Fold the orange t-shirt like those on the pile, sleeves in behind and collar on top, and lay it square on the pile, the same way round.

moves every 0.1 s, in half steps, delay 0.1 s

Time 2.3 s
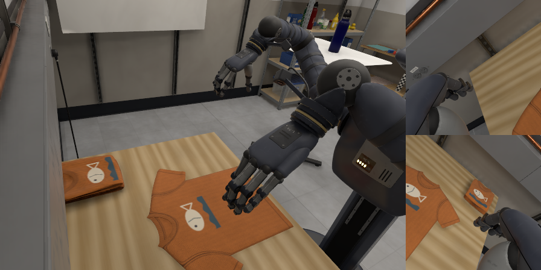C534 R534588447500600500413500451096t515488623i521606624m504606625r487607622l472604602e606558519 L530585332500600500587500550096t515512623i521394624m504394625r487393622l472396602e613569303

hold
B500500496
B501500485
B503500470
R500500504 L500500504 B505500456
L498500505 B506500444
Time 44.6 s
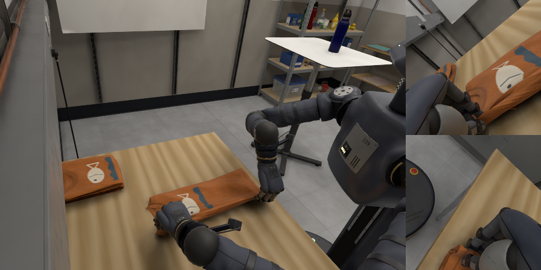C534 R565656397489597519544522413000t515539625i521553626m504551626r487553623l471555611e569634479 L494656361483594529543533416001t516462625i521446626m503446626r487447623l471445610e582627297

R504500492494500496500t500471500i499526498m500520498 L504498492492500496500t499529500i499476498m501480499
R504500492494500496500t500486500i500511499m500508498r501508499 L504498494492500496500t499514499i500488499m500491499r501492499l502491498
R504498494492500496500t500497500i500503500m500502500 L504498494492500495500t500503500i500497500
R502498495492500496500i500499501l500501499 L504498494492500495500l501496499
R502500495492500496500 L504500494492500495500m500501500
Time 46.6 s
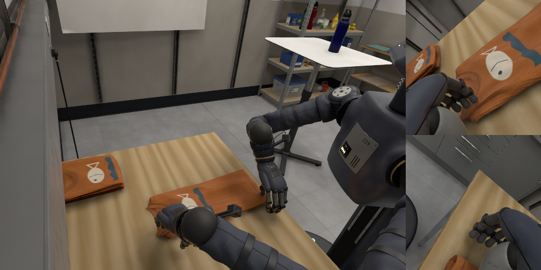C534 R568654391500600500546500411059t515510624i521584626m504584625r487585622l472588609e572640480 L497654355497600506546507411058t515490625i521416626m504416625r487415622l472412609e578619297

R499464503l500504499 L502466499l500495498
R493474509499506498500 L504474500502494499500i500498500
R487484518499514496500 L508482499504488499500
R482488526498518494500 L512488498504484499500
R481486529498520494500 L512488498504480499500e518494478
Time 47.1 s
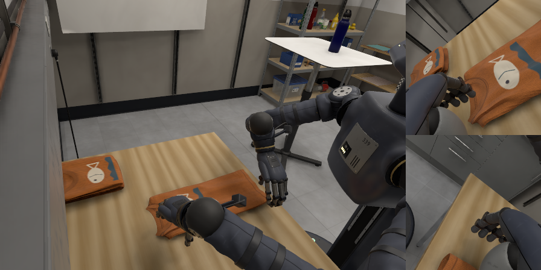C534 R566647394501600499540499408077t515501624i521592625m504593625r487593622l472594607e571637481 L498647354497600508551508414077t515499625i521407626m504407625r487407622l473407608e579617296

R477486530499522496500 L514488497504478499500e519490476
R475486531499524496500 L515486499506476498500
R471486532498526494500 L515486501506474498500
R469486531498528494500 L518486502506472498500
R466488530498528494500 L520486503507472497500
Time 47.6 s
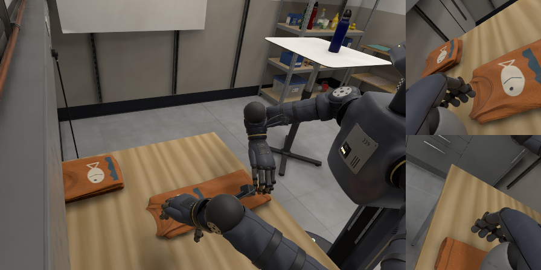C534 R560644402506600496519495402077t515501624i521592625m504593625r487593622l472594607e573636490 L502643354496599511569511428077t515499625i521407626m504407625r487407622l473407608e584615290

R466488530496530495500 L520488503507470497500
R464488528495532493500 L521490505507470495500
R463490527497532493500 L522490509507470495500
R460492524497532493500 L523490511507468497500
R459492522498532494500 L526492512507466497500
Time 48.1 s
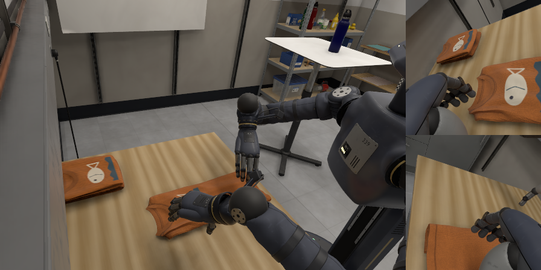C534 R550641409510599491490492401077t515501624i521592625m504593625r487593622l472594607e576636497 L507640356495599516586512450077t515499625i521407626m504407625r487407622l473407608e589614285

R458494520498532494500 L526494514507466497500
R457494516498534494500 L525496516507466497500
R456496512495534493500 L526498518507468495500
R457498510495532493500 L527500520507468495500
R457502505497532493500 L527500522507468495500
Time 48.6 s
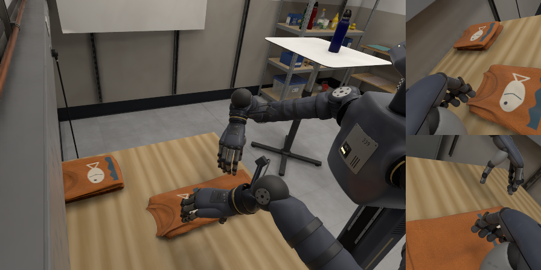C534 R539639413513598484460491409077t515501624i521592625m504593625r487593622l472594607e578635501 L514639360492598521597512480077t515499625i521407626m504407625r487407622l473407608e591614284

R456502503498532494500 L528502524507468497500e490502508
R455502500498532494500 L526504524507468497500
R456504497498530494500 L526504524506470498500
R457506495496528495500 L526506524505472496500
R459508494496528495500 L526506524506472498500
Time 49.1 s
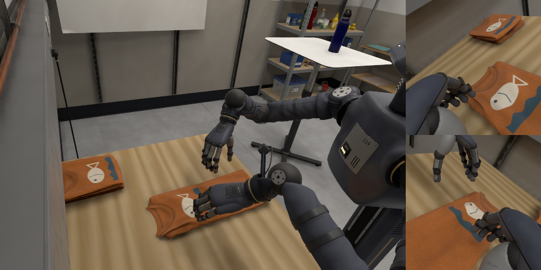C534 R527640413513597478435492424077t515501624i521592625m504593625r487593622l472594607e577634499 L521640366488596524599510509077t515499625i521407626m504407625r487407622l473407608e589616286

R463508492498528494500 L524506525506474498500
R463506492499526496500 L522508526506476498500
R464506490499522496500 L522510524505478496500
R468508488499520496500 L522510524505480496500
R472508489499520496500 L518508521503482497500
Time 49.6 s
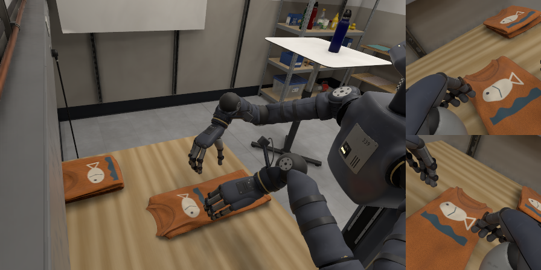C534 R517642411512596473419494442077t515501624i521592625m504593625r487593622l472594607e575635495 L527642373484595526594507532077t515499625i521407626m504407625r487407622l473407608e583621293

R478506491497516499500 L515506518504484499500
R485504495497510499500 L509504512502490499500
hold
hold
hold
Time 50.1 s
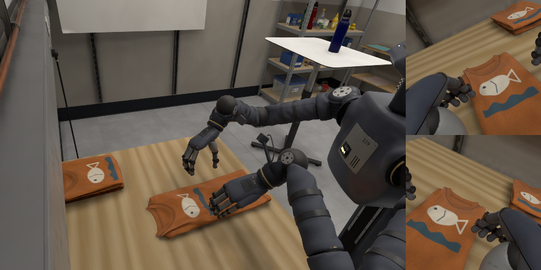C534 R513643409511595470413495450077t515501624i521592625m504593625r487593622l472594607e574635492 L530643376483595526591505541077t515499625i521407626m504407625r487407622l473407608e579623299

R502508499 L501508502
R503518497 L500516504
R504526494 L498524505
R504528492 L496528506
R504530492 L496532508
R504532492 L496532508
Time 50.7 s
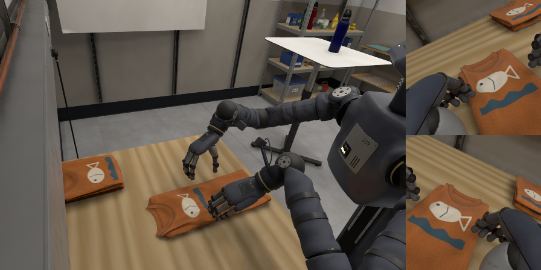C534 R513648408511595470414495450077t515501624i521592625m504593625r487593622l472594607e575638491 L529648377483595526591505541077t515499625i521407626m504407625r487407622l473407608e580626299

R504532492 L496532508e503508501
R504530492 L496530508
R504526494 L496524506
R505520496 L498520505
R501510497 L500512504
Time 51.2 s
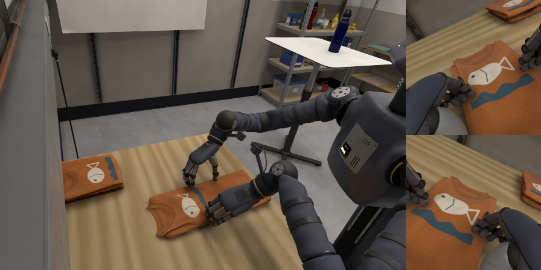C534 R514656406511595470414495450077t515501624i521592625m504593625r487593622l472594607e577642491 L528656379483595526591505541077t515499625i521407626m504407625r487407622l473407608e580629300

hold
R500500500
hold
hold
R500506500 L500504500
R500510500 L500508500
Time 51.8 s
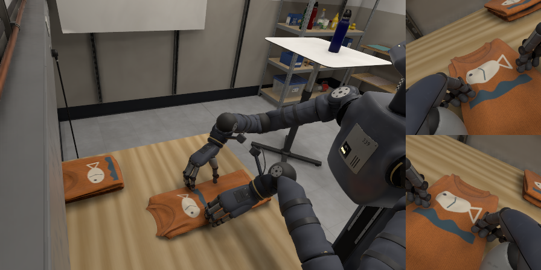C534 R515657406511595470414495450077t515501624i521592625m504593625r487593622l472594607e578642491 L528657379483595526591505541077t515499625i521407626m504407625r487407622l473407608e581630301

L500508500
hold
hold
R500504500502500499500 L500506500
R498508501t501500500 L500508500501500497500
L500508500
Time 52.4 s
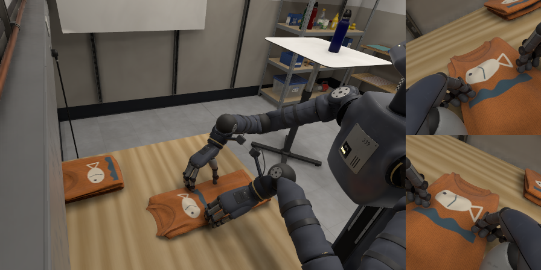C534 R515659406511595471414495450077t515501624i521592625m504593625r487593622l472594607e578643490 L528659379483595526591505541077t515499625i521407626m504407625r487407622l473407608e581630300

L498508501500500500500
R500506500
hold
Rt500505500i500496500m500496500r500497500l500491502 Lt500496500i500504500m500505501r500504500l500505501
Ri500495500m500495500r500496500 Lm500505500r500505500l500506501
Rt499506500l500492501 L500506500t500495500i500504500m500505500r500505500l500505501
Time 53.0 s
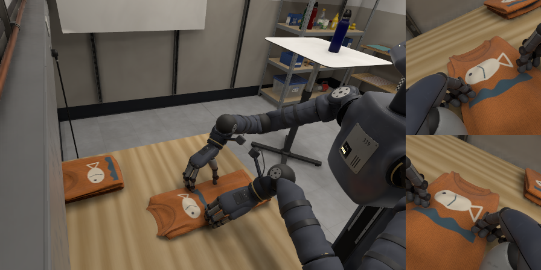C534 R515659406511595471414495450074t516502624i521590625m504591625r488591622l472589609e578643490 L528659379484595527591504541075t515499624i521409626m504409625r487409622l473411609e581630300

Rt499506500i500495500m500495500r500496500l500495500 Lt500495500i500504500m500505500r500505500l499501499
Rt499506500i500495500m499495500r500496500l500495500 Lt499495500i500504500m500505500r500505500l499498499
Rt499506500i500495500m499495500r500496500l500495500 L498506501498500501500t499494500i500504500m500505500r500505500l499497498
R498506501500500500500t499506500i500495500m500495500r500496500l500495500 Lt499494500i500505500m500505500r500505500
Rt499506500i500495500m500495500r500495500l500495500 L498506501499500503500t499494500i500505500m500505500r500505500l499497498
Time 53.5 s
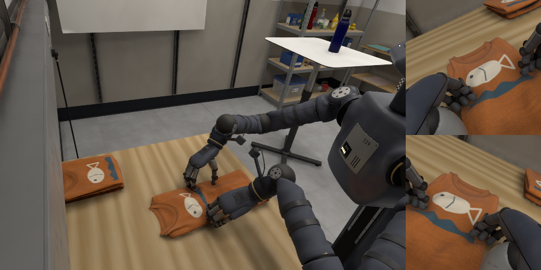C534 R515659406511595471414495450061t516508624i521583625m504586625r488586622l472579609e578643490 L528659379483595526591505541065t516495624i521415625m504415625r488417622l473418611e581630300

R500506500498500501500t499505500i500495500m500495500r500495500l500495500 Lt499494500i500505500m500505500r500505500l499492498
R500506500t499505500i500495500m500495500r500495500l500495500 Lt499494500i500505500m500505500r500505500
Rt499505500i500495500m500495500r500495500l500495500 L499506498498500501500t499494500i500505500m500505500r500505500
R498506501501500502500i500495500m500496500r500495500l500495500 Lt499494500i500505500m500505500r500505500
Rt499505500i500495500m500496500r500494500l501495500 L497506499499500503500t498494500i500505500m499505500r500505500
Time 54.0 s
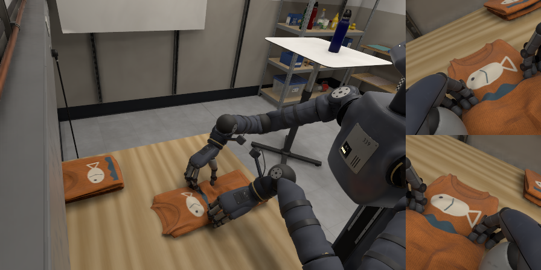C534 R515659406511595470414494450049t516513624i521575625m504579625r488578622l472571609e578643491 L528659379482595526591506541053t517491624i521423626m505422625r488425622l472410609e581630300

Rt499505500i500495500m500496500r500494500l501495500 Lt498494500i500505500m499505500r500505500
R498506501498500501500t499505500i500495500m500496500r500494500l500495500 L498506501499500503500t498494500i500505500m500505500r500505500
Rt499505500i500495500m500496500r500494500l500495500 Li500506500m500505500r500505500
R499506498499500503500t499505500i500495500m500496501r500494500l500495500 L499506498497500503500t498495500i500506500m500505500r500505500
R499506498t499505500i500494500m500496501r500494500l500495500 Lt498495500i500506500m500505500r500505500
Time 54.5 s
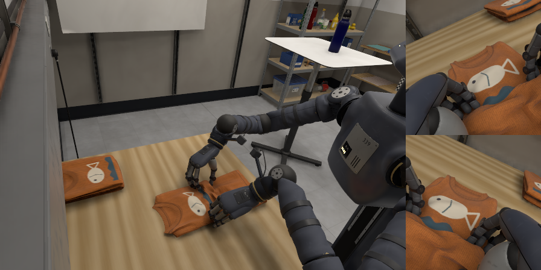C534 R514659406509595470414493450038t516518624i521567626m504574625r488569622l472563609e579643491 L528659379481595526591507541041t517486624i521432626m504429625r488433622l472410609e581631300

R500506500499500503500t499506500i500494500m500495500r500494500l500495500 L497508499497498503500t498495500i500506500m500505500r500505500
R498506501497500503500t499506500i500494500m500494500r500494500l500495500 L497508499t498495500i500506500m500505500r500505500
R498506501497500503500t499506500i500494500m499494500r500494499l500495500 L498508501497500503500t498495500i500506500m500505500r500505500
R499508498498500505500t498506500i500494500m499495500r500494499l500494500 L497508499495500504500t498495500i500506500m500505500r500506500
R499508498498500505500t498506500i500493500m500494500r500494500l500494500e507502508 L499508498496500506500t498494500i500506500m500506500r500506500
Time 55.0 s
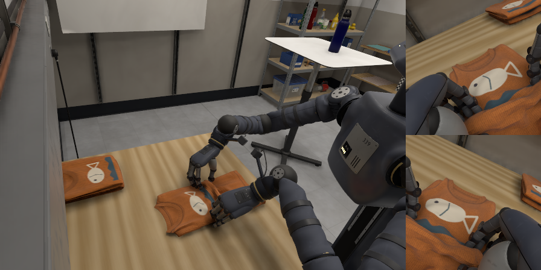C534 R514659406506595468414489450023t517524625i521559626m504567626r488559622l472555609e580644492 L528658379478595524591511541028t517481624i521441626m504436626r488441622l472410609e581631301

R500508500498500505500t498507500i500493500m500494500l501495500 L499508498496500506500i500507500m500506500r500506500
R498508501498500505500t499507500i500492499m500494500r500495500 L499508498496500506500t498494500i500507500m500506500r500506500
R498508501497502503500t499508500i500492498m500494500r500494500 Lt498494500i500508499m500506500r500506500
R497508499499502503500t498508499m500494499 L497510499497500503500t498494500i500507498m500506500r500506499
Rt498504499i500497499m500493499r500495500 Lt498493499m500506499
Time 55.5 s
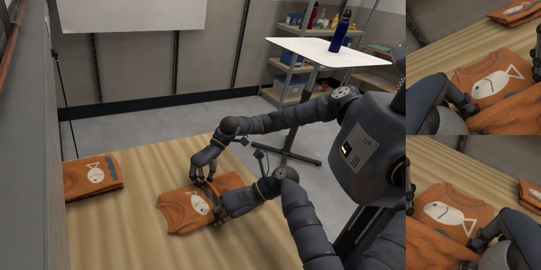C534 R514658406502594466414484451010t517530626i521551626m504559626r487551622l473549609e581645493 L528658379474594522590516540014t517476625i521450626m504444626r488450622l472410609e581631301

Rm500494499 Lt498493499m500507499
Rm500494500 Lt498498499m500506499
Rm500493499 Lt498491498i499505498m500503499
R500510500m500495499 Lt500473491i498515494m501506496l500501500
Rt500523493i499489496m501494497 Lt503458481i497522488m501510493l500502501
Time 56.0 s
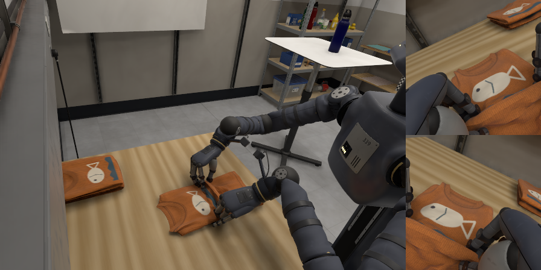C534 R514658406501594466415483451007t517529626i521550626m503553627r487547622l473549609e581645493 L528658379473594522590517540008t517473624i521451625m504450626r488453621l472410609e581631301

Rt503539483i498481491m501490494 Lt504456477i497525486m501511493l500502501
Rt505549473i496474486m501487492 Lt504457478i498526486l500503501
Rt505548473m501487492 Lm502511494l501501500
Lt504457477i496527485m502512494
Rt505547473i496471485m504488494 Lt504456477
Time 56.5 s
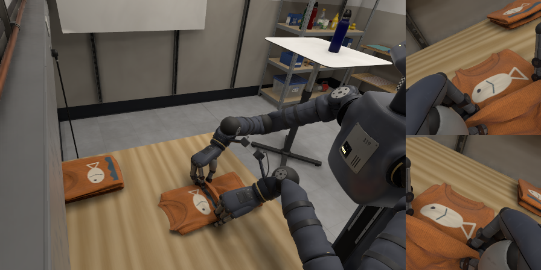C534 R514658406501594466415483451003t517534625i522552626m501551625r488547622l473549609e581645493 L528658379473594521590517540003t517469624i521450625m503451624r488454621l472414610e581631301

Lm502513493
hold
R498500501500500500500t505547473m504487494 L497500499t504456476m501514493
R497488499498500501500 L497488499498500501500
R496478500497500503500 L496478500499500503500
R495472498t505548473m504487493 L496472500498500505500
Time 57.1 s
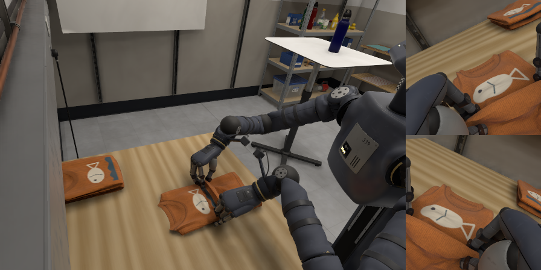C534 R514657406501594466415483451002t517534625i521551626m501550625r488547622l473549609e581645493 L527657379473594521590517540003t518469624i522450625m505451626r488454621l472415610e581631301

R497468497498500505500 L497468497498500505500t504455476
R496466495498500505500 L494466496498500505500e489480500
R493466498498500505500t505548472 L492464496498500505500
R492464496498500505500 L492464496498500505500m501514492
R492460496498500505500 L492462496498500505500
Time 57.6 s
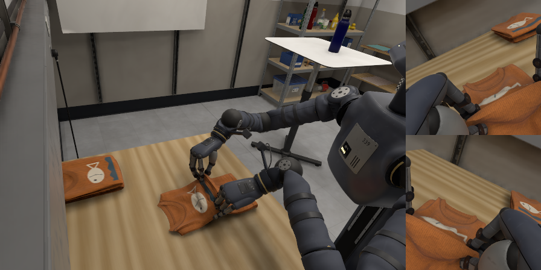C534 R512648405496593464416478451002t517534625i521552626m501550626r488547622l473549609e579642493 L526648378468593519589522540003t518469624i522450626m505451626r488454621l472415610e579627301

R490458497496500506500 L490460497498500505500
R489458498496500506500 L488458496496500506500
R488458496496500506500 L488456496496500506500m503514492
R488456496498502505500 L488456496496502506500
R488456496498502505500 L486456497498502507500e491476499
